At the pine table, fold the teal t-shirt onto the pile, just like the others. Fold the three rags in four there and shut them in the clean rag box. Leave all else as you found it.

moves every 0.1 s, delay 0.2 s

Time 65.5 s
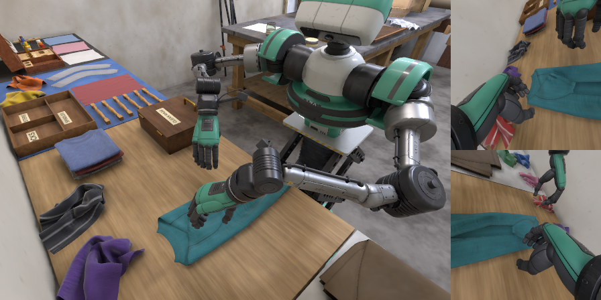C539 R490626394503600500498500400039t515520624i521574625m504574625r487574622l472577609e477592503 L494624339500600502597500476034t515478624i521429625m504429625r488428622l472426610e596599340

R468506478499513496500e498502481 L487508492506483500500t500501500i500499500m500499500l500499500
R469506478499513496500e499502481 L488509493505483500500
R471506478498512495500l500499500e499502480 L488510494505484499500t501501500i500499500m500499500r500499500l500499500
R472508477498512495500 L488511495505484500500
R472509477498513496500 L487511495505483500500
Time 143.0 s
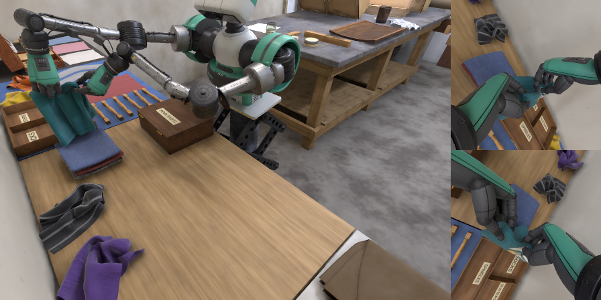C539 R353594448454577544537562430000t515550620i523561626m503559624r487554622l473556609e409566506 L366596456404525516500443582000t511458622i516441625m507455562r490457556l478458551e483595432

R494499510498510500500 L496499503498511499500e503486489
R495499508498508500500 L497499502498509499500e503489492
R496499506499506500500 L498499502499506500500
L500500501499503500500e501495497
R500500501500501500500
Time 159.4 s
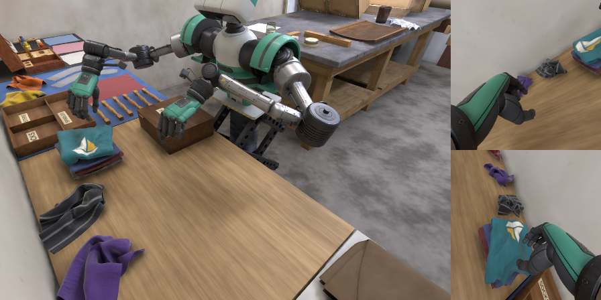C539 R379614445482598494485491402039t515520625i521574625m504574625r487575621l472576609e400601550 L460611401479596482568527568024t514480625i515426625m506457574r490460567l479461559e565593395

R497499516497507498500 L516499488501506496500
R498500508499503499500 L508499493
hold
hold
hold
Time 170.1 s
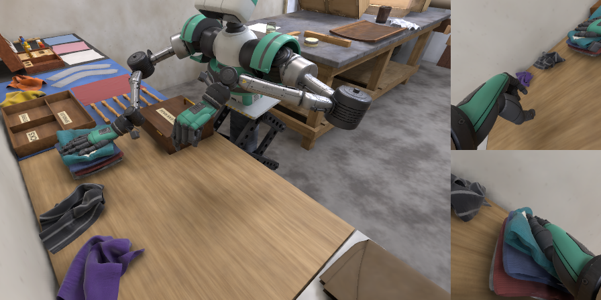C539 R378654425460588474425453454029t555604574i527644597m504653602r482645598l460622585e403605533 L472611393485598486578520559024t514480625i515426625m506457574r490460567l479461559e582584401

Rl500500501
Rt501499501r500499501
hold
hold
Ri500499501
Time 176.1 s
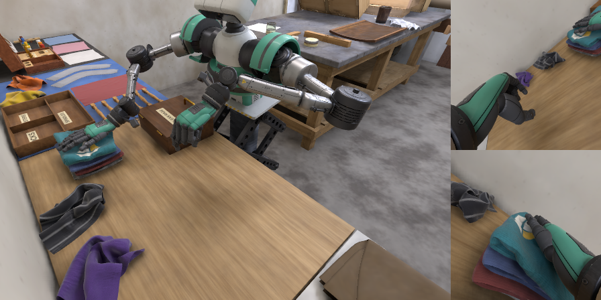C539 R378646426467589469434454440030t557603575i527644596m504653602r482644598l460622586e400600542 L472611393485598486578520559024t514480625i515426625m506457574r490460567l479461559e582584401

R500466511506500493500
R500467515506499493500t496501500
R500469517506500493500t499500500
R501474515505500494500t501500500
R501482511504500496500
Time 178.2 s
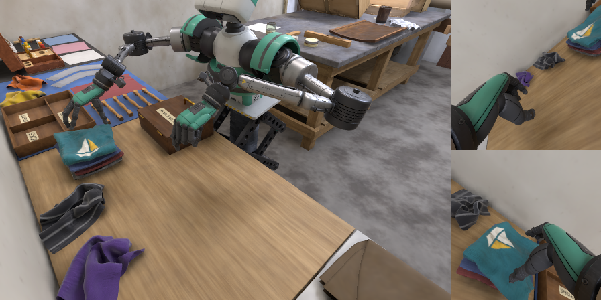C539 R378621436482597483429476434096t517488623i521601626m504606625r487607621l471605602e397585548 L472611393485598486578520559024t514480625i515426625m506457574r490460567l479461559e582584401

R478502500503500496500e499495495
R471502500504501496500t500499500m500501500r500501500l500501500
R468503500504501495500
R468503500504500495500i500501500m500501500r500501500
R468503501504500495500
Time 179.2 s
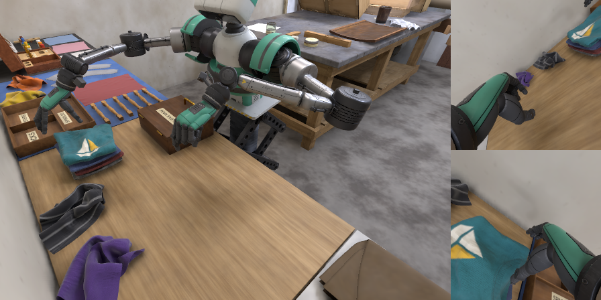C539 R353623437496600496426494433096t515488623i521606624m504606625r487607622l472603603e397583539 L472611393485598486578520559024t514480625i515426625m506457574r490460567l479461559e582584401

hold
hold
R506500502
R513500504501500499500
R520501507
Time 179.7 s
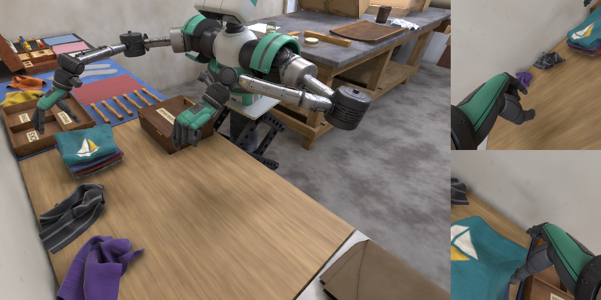C539 R351623437496600497426495433096t515488623i521606624m504606625r487607622l472603603e397583537 L472611393485598486578520559024t514480625i515426625m506457574r490460567l479461559e582584401

R524501508501501499500e500498514
R524502508501501499500e500497512
R522502507501500498500
R517504505502500498500
R512505504
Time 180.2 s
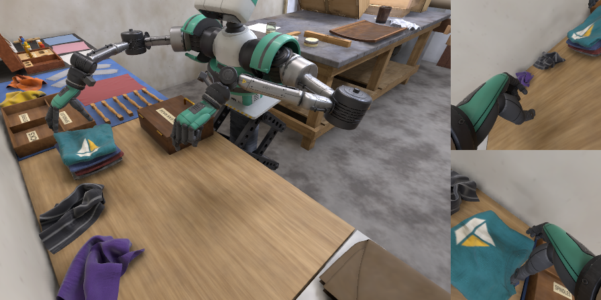C539 R361624440497600498425497434096t515488623i521606624m504606625r487607622l472603603e397583543 L472611393485598486578521559024t514480625i515426625m506457574r490460567l479461559e582584401

R507507502501500499500
R504510502
R502515502
R501519501
R501518501
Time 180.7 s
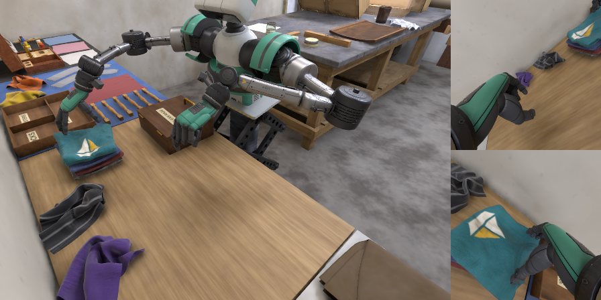C539 R367627442500600500425499434096t515488623i521606624m504606625r487607622l472603603e397584545 L472611393485598486578520559024t514480625i515426625m506457574r490460567l479461559e582584401

R501514500
R500508500
hold
hold
hold
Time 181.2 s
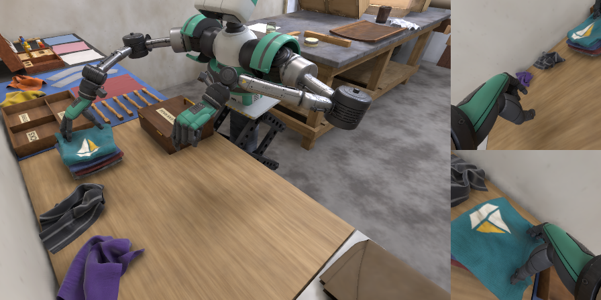C539 R367636442500600500425500434096t515488623i521606624m504606625r487607622l472603603e397587545 L472611393485598486578520559024t514480625i515426625m506457574r490460567l479461559e582584401

hold
hold
R500500500
R500501500
hold
R500501500
R500501500
R501502500
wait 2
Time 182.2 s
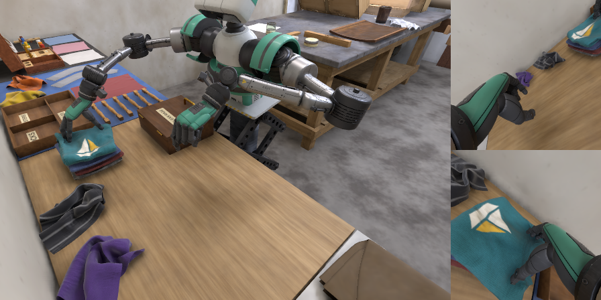C539 R367636442500600500425499434096t515488623i521606624m504606625r487607622l472603603e397587545 L472611393485598486578520559024t514480625i515426625m506457574r490460567l479461559e582584401

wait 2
R499500500
R497501500500499499500
R496501499500498499500
R495501498500497499500
R495501498501497500500m499501500
R495501498501498500500
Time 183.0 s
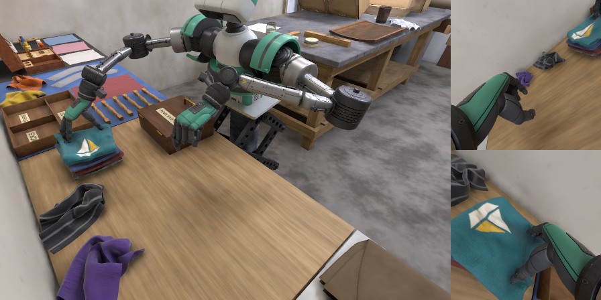C539 R367636442500600499426499433096t515488623i521606624m504606625r487607622l472603603e397587545 L472611393485598486578520559024t514480625i515426625m506457574r490460567l479461559e582584401

R495501498500498500500
R494501498500497499500m500502500
R494501498
R495501498500498500500m500503500
R495501499500498500500
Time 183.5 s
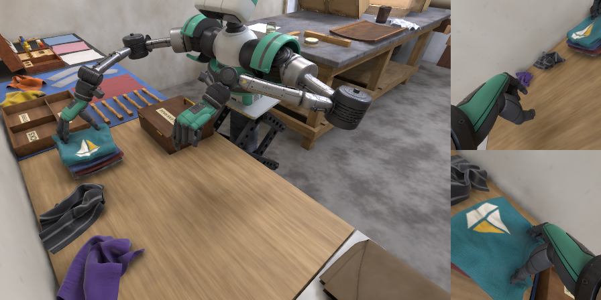C539 R364636441500600500429500429096t515488623i521606624m504605625r487607622l472603603e397588544 L472611393485598486578521559024t514480625i515426625m506457574r490460567l479461559e582584401

R494501499500497500500
R495501499
Rm500503500
hold
R499501500
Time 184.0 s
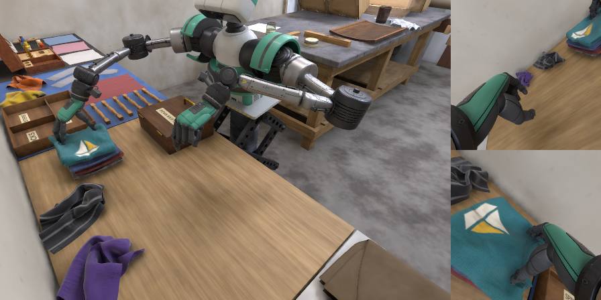C539 R362636440499600499432499426096t515488623i521606624m504606626r487607622l472603603e397588543 L472611393485598486578520559024t514480625i515426625m506457574r490460567l479461559e582584401

Rm500502499
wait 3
R500494500
R500486500m500501500
R499476499
R500470499m500499500
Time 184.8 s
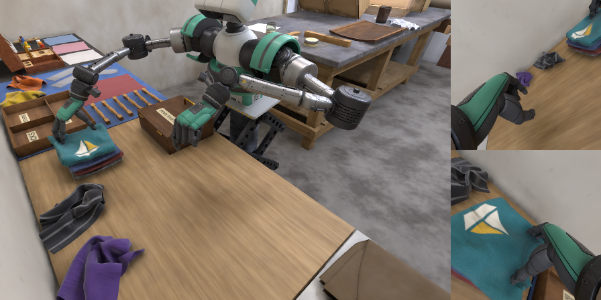C539 R362635440500600500432499427096t515488623i521606624m504608625r487607622l472603603e397588543 L472611393485598486578520559024t514480625i515426625m506457574r490460567l479461559e582584401

R505468499499500501500
R510469498498500502500m500498500
R515471496498501503500
R519473495498501503500
R519479495498500502500
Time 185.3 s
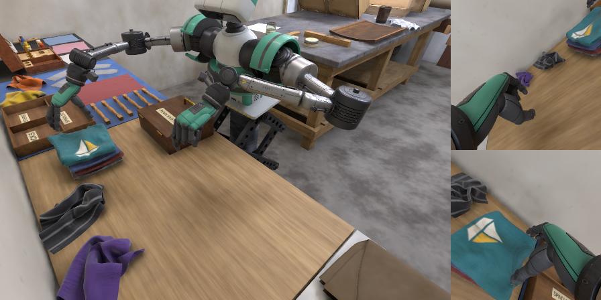C539 R363621440498600498432497427096t515488623i521606624m504607625r487607622l472603603e397583544 L472611393485598486578520559024t514480625i515426625m506457574r490460567l479461559e582584401

R515484496498500502500
R509492498
hold
hold
hold
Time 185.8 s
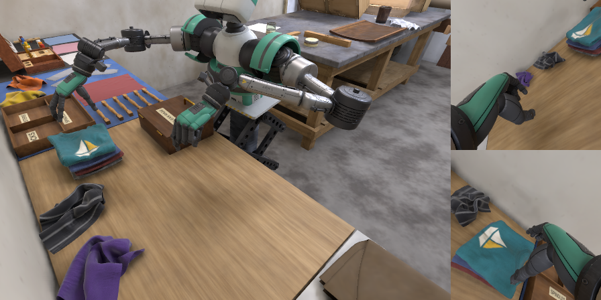C539 R371611438494600495432492427096t515488623i521606624m504606625r487607622l472603603e397581544 L472611393485598486578520559024t514480625i515426625m506457574r490460567l479461559e582584401

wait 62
Rm500499501
Ri498500500m500484499r500492501l499500500
Ri496500500m500453485r500462496l501480506
Ri495500500m501446465r502438471l505450498
Rm502461455r503448450l507440470
Ri498500500m502484466r503476453l505462452
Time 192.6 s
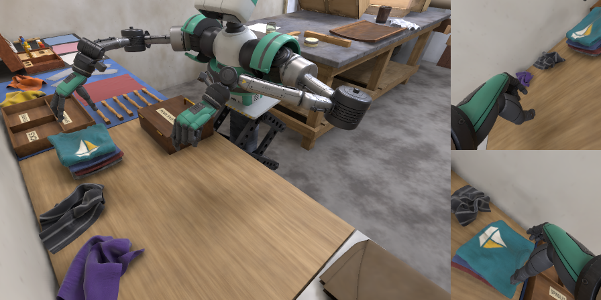C539 R371611438494600495432492427092t515488623i519606624m504583622r487591623l472597606e397581544 L472611393485598486578520559024t514480625i515426625m506457574r490460567l479461559e582584401

Rl502488465
Rl500500486
Rr500500498l500501495
R501500499t500503501i500497501r500500498 L499500499t500499500i500501500
R502500497500499500500t500508502i500492502m500500498r500500497l501500497e500496499 L497500497501501500500
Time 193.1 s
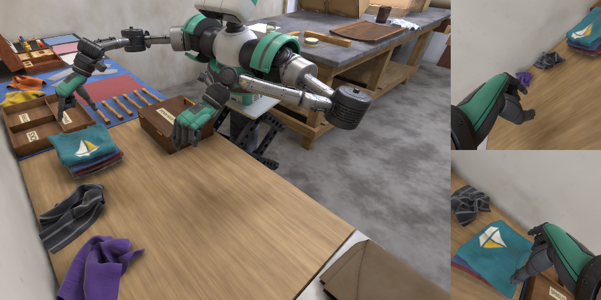C539 R371611438494600495432492427072t515488623i515606624m506543575r490540568l479538563e397581544 L472611393485598486578520559024t514480625i515426625m506457574r490460567l479461559e582584401

R504500494500497500500t500503501i500497501m499500500r500500499l500500499 L493500495t500498500i500502500
R506499492500496500500m500500501 L490500492502501501500i500501500
R508501491501496500500t500502500i500497500m500500501 L488501491503502501500i500501500
R508501490501496500500t500508502i500490502m500500499r500500499l501500499 L487501491503502501500
R508501489500496500500t500504500i500496500m500500499r500500501l501500500 L486502491502502501500i500501500
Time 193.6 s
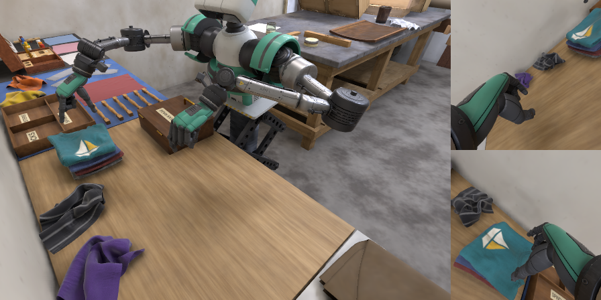C539 R373611436494600495434492425066t515492624i515602625m506543574r490540565l478539560e397580542 L469611391484598488579520558022t515479625i515427626m506457574r490460567l479461559e580585400

R508501489500495500500t500507501i500493501r500501500 L485503491502501501500
R508502488500495500500t500518501i500483501m500500497r500501498l500501498 L484503491503501501500t500499500i500501500
R508503488500496500500t500499499i500500499m500500501r499500500l500500501 L483503491
R508503488501496500500t500496498i500504498r500500501l500500501 L483504491502502501500i500501500
R508503487501496499500t500494498m500500502 L482504492502502501500
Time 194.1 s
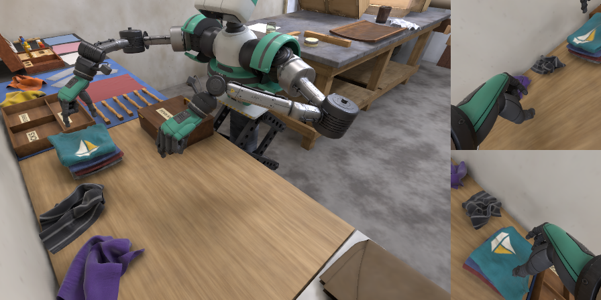C539 R377612430495600495441493420046t515504626i515587627m506543573r490541565l479539559e397580538 L461613386483598494581518556021t515478625i515428626m506457574r490460567l479461559e573589397

R508503487500496499500t500501499i500499499 L481504492503502501500i500501500
R508504487500495500500t500503500i500496500 L481505491
R509504486500495500500t500517500i500482500m500500498r500500498l500500498 L480506491502501501500t500499500i500501500
R509505486500496500500t500503500i500497500m500501500r499500500l500500499 L480506492503501501500
R509505486500496500500t500503500i500499500m500500501r500500501l500500501 L480507492503502501500i500501500
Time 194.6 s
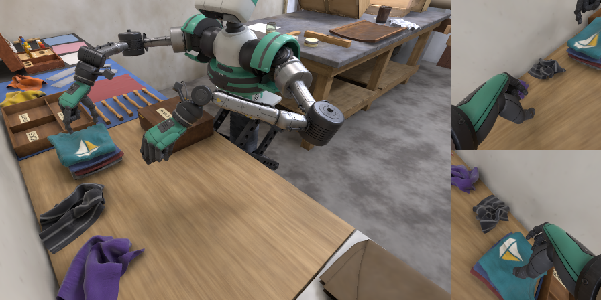C539 R382614423496600496447494415048t515503624i515589625m506543574r490541566l479539560e398581532 L452615381482598499582516555020t515478625i515429626m506457574r490460567l479461559e563593395

R508506486500496500500t500499500m500500501l500500501 L479507492502502501500
R508506485500496500500t500503500i500497500e503500487 L478507492502501501500t500499500i500501500
R509506484500495500500t500504500e503499486 L478507491502501501500
R509506484500495500500t500511499i500488499m500500499r500500499l500500499 L477508491502501501500i500501500
R509507484500496500500t500501500i500498500m500500499r499500500l501500500 L477508492502501501500
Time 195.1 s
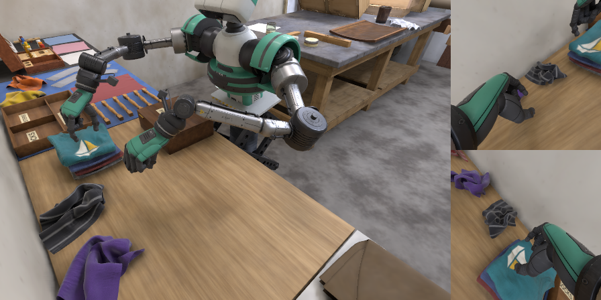C539 R387617416496600496454495412037t515511625i515582625m506544574r490541566l478539560e399582525 L441619377480598504584514553019t515477625i515429626m506457574r490460567l479461559e553597394

R508509484501495500500t500503500i500498500m500500501 L476509492503501501500t500499500i500501500
R508511483501494499500t500504500i500496500m501500500r500500499 L475511493504501501500
R507515481501492499500t500501500i500498500m500500501r501500500 L473515494505501500500i500501500
R505521479501492499500t500504500i500496500m500500499 L470519495505500500500
R504527478501492499500t500513498i501488498m500500497r500500498l500500498 L468523496505500500500i500501500
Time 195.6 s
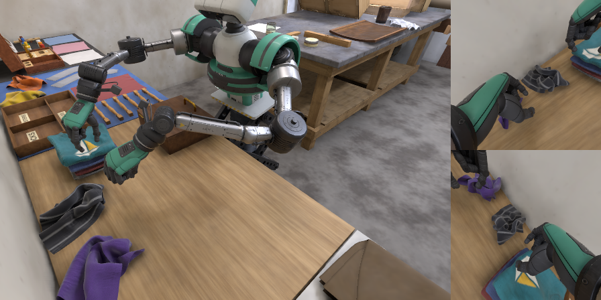C539 R392622407497600497462496407027t515518624i515575625m506544574r490540566l479539560e402584517 L428625372479597511585512552017t515476625i515430626m506457574r490460567l479461559e540600395

R504530476501491498500t500502500i500499500m499500500r499500500l499500500 L466525497505500500500
R504527478501492499500t500507499i500493499m500500499r499500499l500500499 L468523498505500500500
R503522483500494499500t499496501i499505501m500500502r500500501l500500501 L475518498504500500500
R502513490500496500500 L485511499
R501505496 L494504500
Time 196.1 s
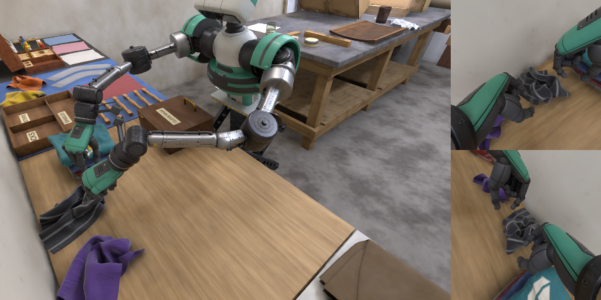C539 R395636395500600500477500403015t515525624i516568625m506543573r490540565l478539559e410590504 L411637370480596521585506552017t515476625i516431626m506457574r490460567l479461559e521602400

R501500499 L499500500
hold
hold
hold
hold
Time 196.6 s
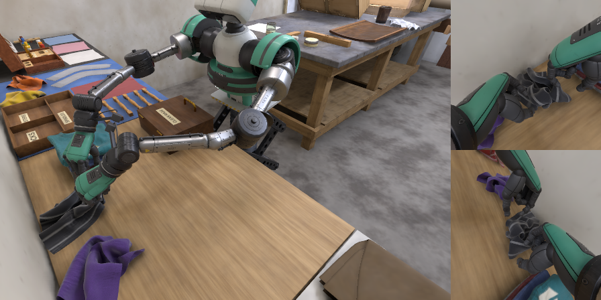C539 R395640392500600500481500402020t515522625i515571625m506543574r490540566l478539560e413591500 L407640370480595523585505552017t515476625i516431626m506457574r490460567l479461559e516602402

L500498499
hold
L500499500
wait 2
R500502500 L501502498501499500500
R500504500 L502505496501497499500t500501500i500499500
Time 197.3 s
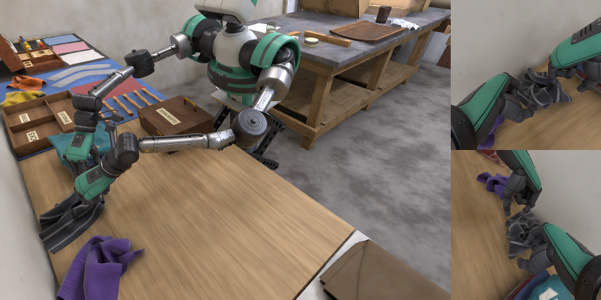C539 R395640392500600500481500402020t515522625i515571625m506543574r490540566l478539560e413591500 L407640370480595523585505552017t515476625i516431626m506457574r490460567l479461559e516602402

R500507499 L502509495502496499500
R500509499500500499500t500499500i500501500 L502512494502495498500t500502500i499498500e499499500
R500511499 L501513495502495498500e498499501
R500512499 L501512496502495498500
R500512500 L500513499501496499500
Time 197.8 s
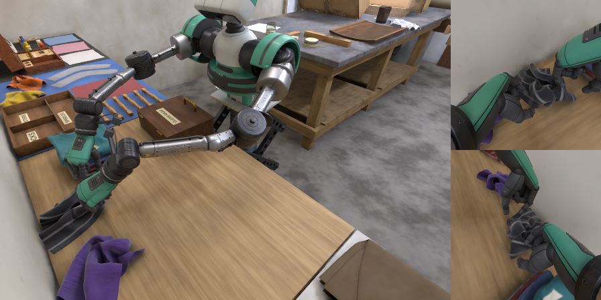C539 R395643392501600500480500402020t515522625i515572625m506543574r490540566l478539560e414592500 L408644367481595524582502558019t515477625i515429626m506457574r490460567l479461559e515603403

R500512500 L499514500
R500513500 L498514501
R501513499 L498513502
R500511500e502501499 L498511503
R500507500 L498508503
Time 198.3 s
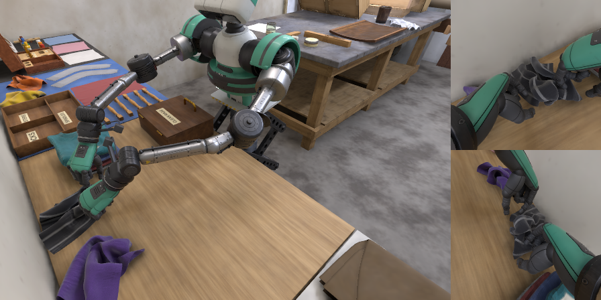C539 R395649392501600500480500402021t515522625i515572625m506543574r490540566l478539560e415595499 L408651367481595525579500561020t515478625i515429626m506457574r490460567l479461559e514604404

R500503500
L500501501
hold
hold
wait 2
R500501500 L500501500
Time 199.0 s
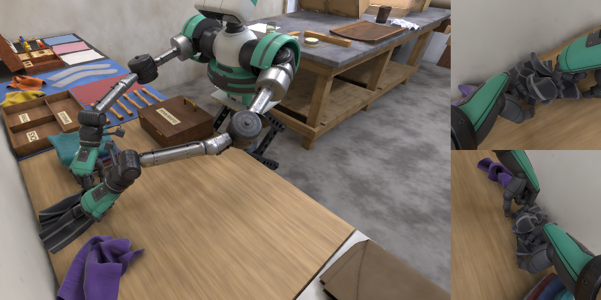C539 R395653391501600500480500402021t515522625i515572625m506543574r490540566l478539560e416596498 L407654368481595525579500561020t515478625i515429626m506457574r490460567l479461559e513605405

R500502500 L500502500
R500503500 L499502501
R500503500 L499502501
R500503501 L499502501
R500503501 L500502501
L500503501
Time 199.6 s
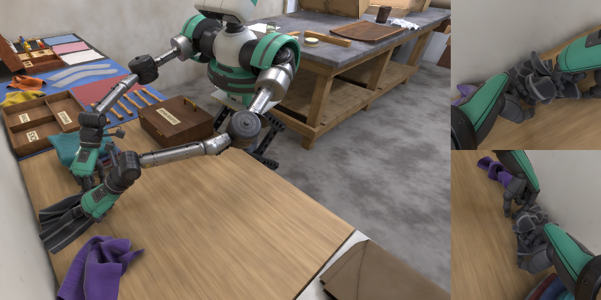C539 R395654391501600500480500402021t515522625i515572625m506543574r490540566l478539560e417596498 L407656368481595524579500561020t515478625i515429626m506457574r490460567l479461559e512606406

L499503501
R500504500i500501501 L499504501
hold
Lt500500499
Lt500500499
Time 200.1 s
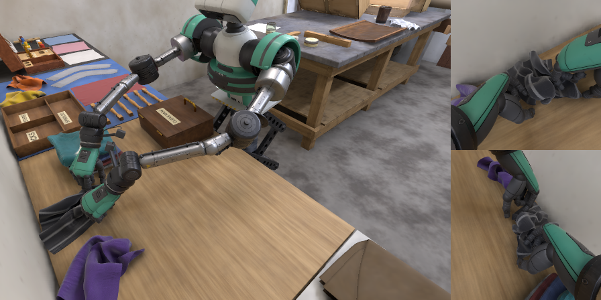C539 R395654391500600499480499402021t515522625i515571625m506543574r490540566l478539560e417596498 L407656368481595524579500561020t515478625i515429626m506457574r490460567l479461559e512606406

Li500500499
hold
Ri499503500
Lt500500501
R500504501 L499503501501499499500
Ri500503500 L499503501501498499500i500500501
L499504501501496498500
L500504500502495498500
Rt500504500i500497501 L500504501501496498500t501500500i500501500
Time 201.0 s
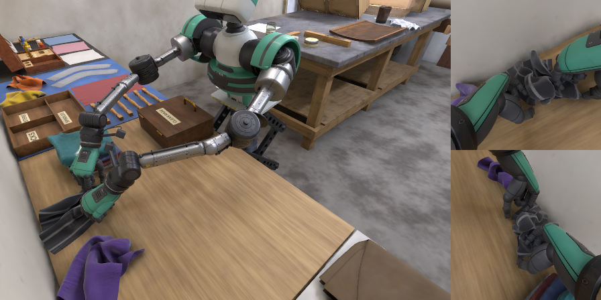C539 R395654391500600499480499402021t515522625i515572625m506543574r490540566l478539560e417597498 L406656368481595525578500562019t514477624i515429625m506457574r490460567l479461559e512606406

R500504500t501509498i501493499m500500499l500500499
Rt500501500i500499500m499500500l501500500
Rt500504499i500495499m499500500 L500504500501500499500
Rt501517495i502482495m500500498r500500498l500500499 Lt500499500
Rt503532487i505468487m501500497r500500497l500500497 Lt500493499i500505499m500500499r500500499
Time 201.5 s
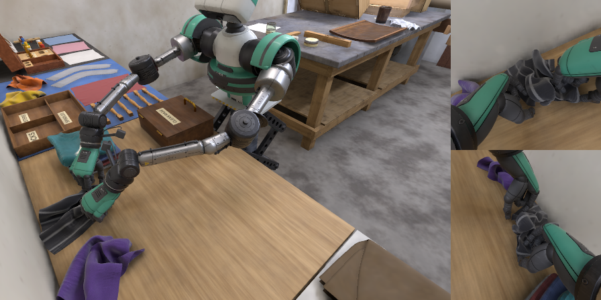C539 R395654391500600499480499402014t515527624i515569625m506543574r490540566l479539559e417597498 L406656368481595525575498566019t515477625i515429625m506457574r490460567l479461559e511606406

Rt504533485i506467484m501500497 L500504501t500498500i499500500m500499500
R500501500t503521491i504480491m500500497r500500497l501501497 Lt500496499i500503500
R500502500t502513496i502487496m500500497r500500497 L501503501t501490497i501510498m500500498r500500497l500500498
Rt501508498i501492498m500500497r500500497l501501498 Lt501484496i502516496m500500497
R500503500t501505499i501495499m500500497r500500497l500500498 Lt501489497i502512497m500500497r500500497l501500497
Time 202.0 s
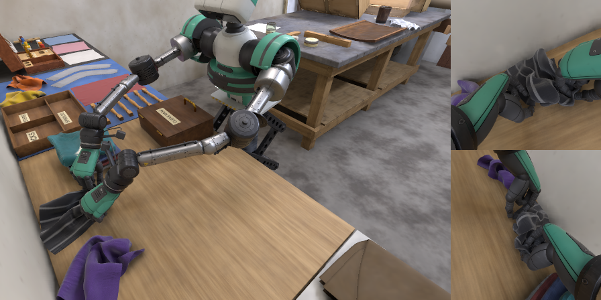C539 R395655391501600500480500402000t516541620i517554621m507543570r490540562l479539556e417597498 L406656368481595525575498566015t515473624i515431625m506456574r490460566l479461559e511606406

Rt500502500i499498500m500500497l500500498 L499502500t500497500i500503500m500500497r500500497
R500504501t500500501i499501501m500500497r500501497l500500498 L499502500t500503502i499497502m500500497r500500497l501499498
Rt500500501i499502501m500501498l500501498 Lt500504502i499496502m500500497r500500497l500500498
Rt500499501i499503502r499502500l500501500 L500503500m500500497l500500498
Rt500498501i499504502m500500502r499501502l500500501 Lt499502501i499496502r500499499l500499498
